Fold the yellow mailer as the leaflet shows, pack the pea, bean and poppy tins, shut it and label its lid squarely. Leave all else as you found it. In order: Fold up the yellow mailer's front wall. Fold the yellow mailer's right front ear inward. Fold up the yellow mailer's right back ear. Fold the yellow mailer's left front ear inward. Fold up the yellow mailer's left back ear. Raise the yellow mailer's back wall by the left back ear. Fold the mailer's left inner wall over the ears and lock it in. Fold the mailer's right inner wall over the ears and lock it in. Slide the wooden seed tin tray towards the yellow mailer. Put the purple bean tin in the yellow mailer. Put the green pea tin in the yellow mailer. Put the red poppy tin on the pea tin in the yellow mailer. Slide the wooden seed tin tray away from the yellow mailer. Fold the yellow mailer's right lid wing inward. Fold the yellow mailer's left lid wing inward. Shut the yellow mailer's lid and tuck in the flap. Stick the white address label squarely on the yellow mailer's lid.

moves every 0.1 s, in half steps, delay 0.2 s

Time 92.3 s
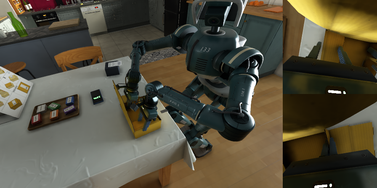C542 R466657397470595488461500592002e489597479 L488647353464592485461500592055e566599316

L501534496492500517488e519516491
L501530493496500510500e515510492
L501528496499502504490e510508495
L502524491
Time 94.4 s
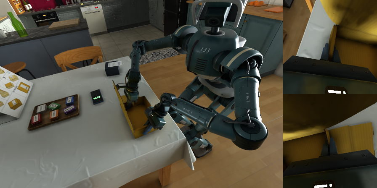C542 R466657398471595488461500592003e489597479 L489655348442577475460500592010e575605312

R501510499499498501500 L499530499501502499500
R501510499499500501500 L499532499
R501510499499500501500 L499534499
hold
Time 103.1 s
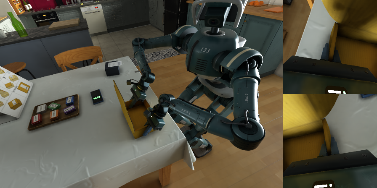C542 R469655399442577475460500592009e488594485 L489657348445580475459501591009e574606313

hold
R497508500501502499508 L497506503499502504508
R497510500
R497516500
R497522500501500499508
R497528500 L497506503499502504508
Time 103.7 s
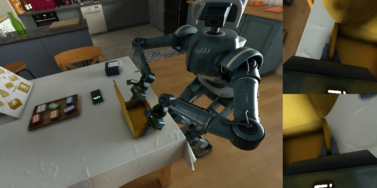C542 R469656399442577475461500592010e488594485 L489657348445580475459501591009e574606313

R497528500500502500500
R496532502e501510493
R496534502
R496534502499502501508
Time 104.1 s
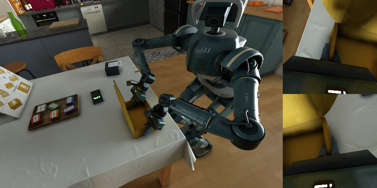C542 R469657399443578475460500592010e488595484 L489657348445579475459501591010e574606313

hold
hold
hold
R497504500500500500500 L499504499500500500500
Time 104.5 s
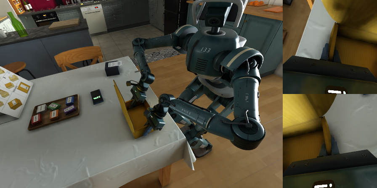C542 R469657399443579475461501592010e488595484 L489657348445579475459501591010e574606313

hold
R497502497
hold
R500500500500500500500 L500500500500500500500
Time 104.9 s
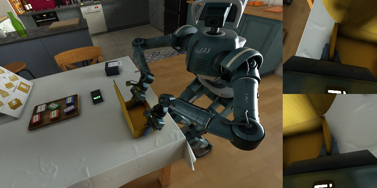C542 R469657399444579476460501592010e488595485 L489657348445580475459501591010e574606313

hold
hold
R499502499
R500500500500500500500
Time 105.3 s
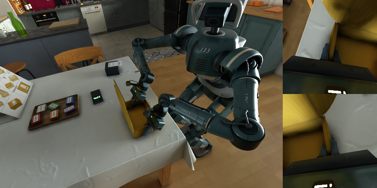C542 R469657399445580476460500592010e488594485 L489657348445580475459501591010e574605313

hold
L500500500
hold
hold
R500500500500500500521 L500500500500500500521
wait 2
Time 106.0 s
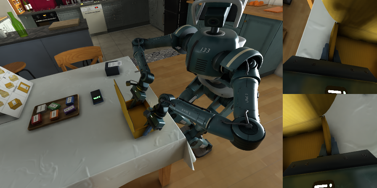C542 R469657399445580476460500592015e488594485 L489656348445580475460501591014e574605313

hold
hold
hold
R500492500499500504500 L500492500500500503500
R501472501 L503472503499500504500
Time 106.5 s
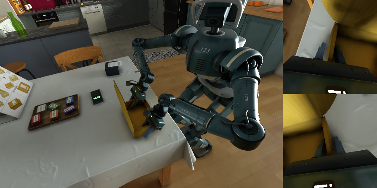C542 R469657399445580476460500592031e488594485 L489656348445580475459501591031e574605313

R507448504 L509450505
R519430506 L517432508
R526422510e502454510 L524422509
R529426513e503452511 L529426510
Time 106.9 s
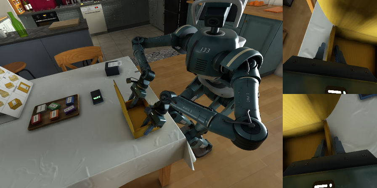C542 R471649400443579475460500592031e488589486 L490648349444579475459500591031e575602312

R527442530503502494500 L541442497501502493500
R524466568506502484500 L565462470506502481500
R523482597507502477500 L584478452510502471503
R523486605510502474500 L591482445511504467500e585474478
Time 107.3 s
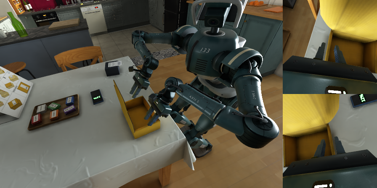C542 R477634405446581477461500592031e489581494 L499634350446581477461501592031e582596309

R525486606512502473503 L592482443513504465500
R525486606510504474500 L592480443513502465500
R523488608512504475500 L594480445511502467500
R523486608513502474500e538498586 L594478445511504467500
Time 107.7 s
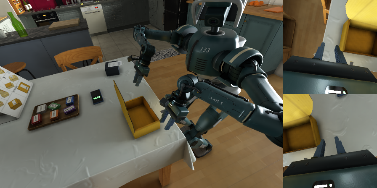C542 R482630429462591483462501593034e493580515 L519629338467593486463500593034e600591305

R525484606512502473500e545498584 L576484456510502471500
R525486606512504473500e547504579 L537492477
R521488587509502478500e541506562 L510498492501500496500
R509494543505500488500
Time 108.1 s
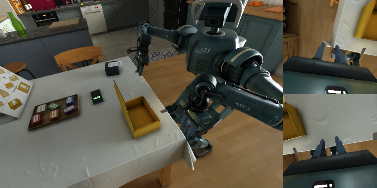C542 R487627452480598492465500594034e502581534 L537625328486599495465500594034e611591306

hold
hold
hold
hold
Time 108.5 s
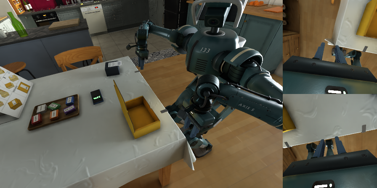C542 R489625461487599495465500594034e505581538 L537625328487599495465500594034e611591306

hold
R501498501 L501498499
hold
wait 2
R500496500 L500496500
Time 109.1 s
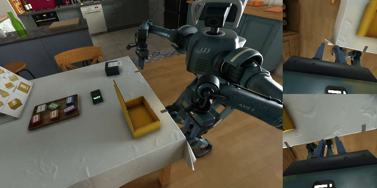C542 R489625461487599495465500594034e505581538 L537624328487599495465500594034e611590306

R500484500e500484500 L500484500e500480500
R500468500e500466500 L500468500e500462500
R500458500e500456500 L500456500e499456499
R500456500e500456500 L500456500e497456500
R500462500e500458500 L500462500e500458500
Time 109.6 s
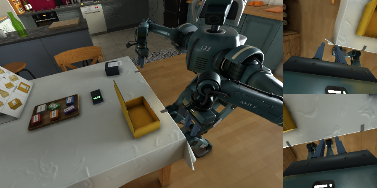C542 R489620461487599495465500594034e505574538 L537619328487599495465500594034e611584306

R500474500e500470500 L500474500e500470500
L500490500e500490500
Le499498501
hold
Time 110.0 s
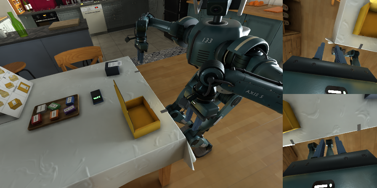C542 R489613461487599495465500594034e505568538 L537612328487599495465500594034e612578306

L500498500500500500500
hold
hold
B499498504
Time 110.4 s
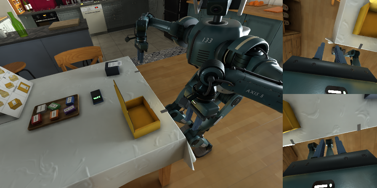C542 R489613461487599495465500594034e505569538 L537612328487599495465500594034e612578306

B497495510
B495492516
B493489521
B492486526
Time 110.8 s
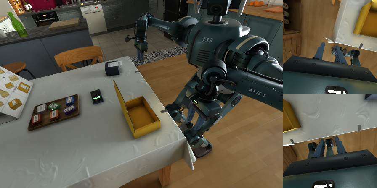C542 R489613460487599495462500593034e503569538 L541612329487599495463500593034e616578308

B490484532
B489481538
B487478543
B486475547
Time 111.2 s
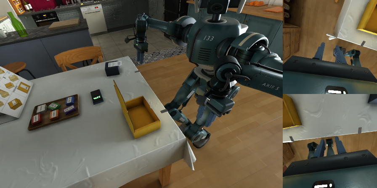C542 R489613458488599494454500589034e495569536 L553612332488599494454500589034e630578319

B485473551
B484471556
B483469561
B482468564
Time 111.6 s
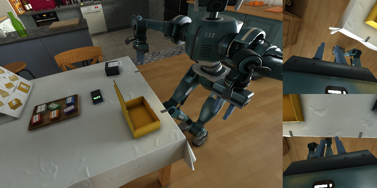C542 R490613454489599492440500580034e483569532 L573612340489599492440500580034e650578339

B481466567
B480464570
B479462572
B479461573
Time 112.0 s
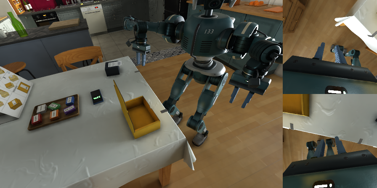C542 R491613449491599490425500566034e469569524 L596612354491599489425500566034e672578370

B479461574
B479461576
B478460578
B478459578
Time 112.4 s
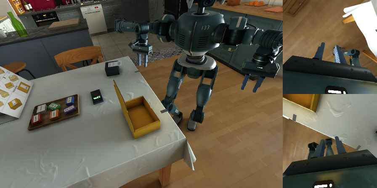C542 R494613444494599488412500547034e455569512 L618612376493599488412500547034e689578409

B479459577
B479460576
B479461574
B479463573
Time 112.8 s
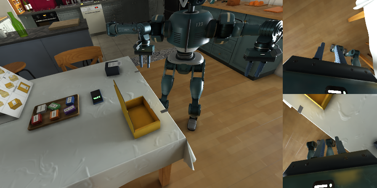C542 R498613440497599487403500525034e444569496 L635612404497599486403500525034e695578452

B480463572
B480464570
B481465567
B482467564
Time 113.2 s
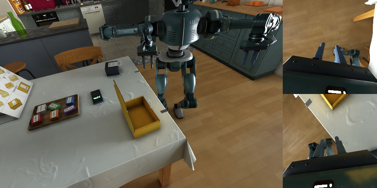C542 R503613437500599486400500503034e437568480 L644612432500599486400500503034e693578492

B483469560
B483471556
B485474551
B486476546
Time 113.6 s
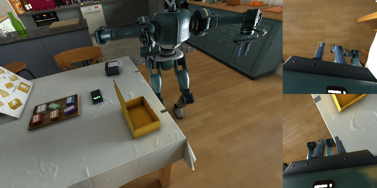C542 R507613435502599487401500484034e435569465 L647612457502599486401500484034e683578525

R501500499 B487478543
B489481537
B491484531
B492487526
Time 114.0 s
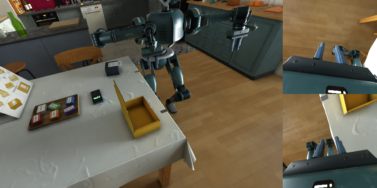C542 R510613435504599487404500471034e434568455 L646612475504599486404500471034e673578547

B493490521
B495492516
B497495510
hold
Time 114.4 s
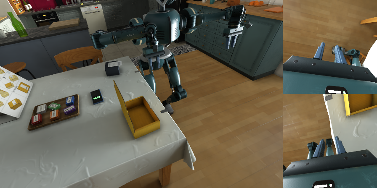C542 R512613434505599487407500464034e435568449 L645612483505599487407500465034e666578558

hold
hold
hold
hold
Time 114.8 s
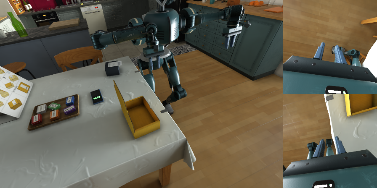C542 R512613434505599487407500464034e435568449 L644612484505599487407500464034e666578559

R456510492494514503500
R413520486487528505497
R396522483486532506500
R399520483488532508496
R399522483486532506500
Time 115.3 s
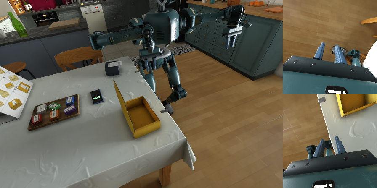C542 R500616432501598481403496477031e424573458 L644612484505599487407500464034e666578559

R395522485486534506497
R397520485488534508500
R399520483486532509497
R397522485485532508500
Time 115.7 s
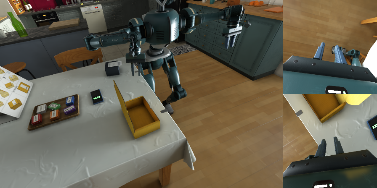C542 R477620429490596472400491503026e412579475 L644612484505599487407500464034e666578559

R399522486486532506497
R400520485486532506500e480518566
R397520485486532506497e487518561
R397518485486532506500e490514556
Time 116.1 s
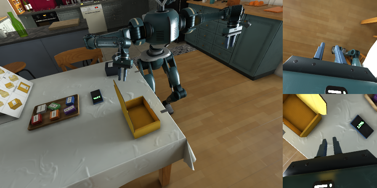C542 R454625425478591466405487528020e406582491 L644612484505599487407500464034e666578559

R397518485485532508497
R400520488486532506500
R398522488486534506497
R395520488486534506500e500506524
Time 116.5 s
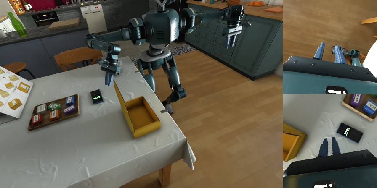C542 R431629422464586464416487552014e404584502 L644612484505599487407500464034e666578559

R398520488486532506497e499504518
R399520489486532506500e499500513
R399520489485532508497e501504501
R398520488485532508500e501506496
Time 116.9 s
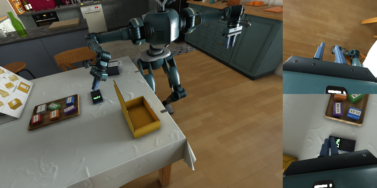C542 R408634419452581466432490573006e404585506 L644612484505599487407500464034e666578559

R399520486486532506500
R405522489486532506500
R412530490486530506500
R436548490490520505500
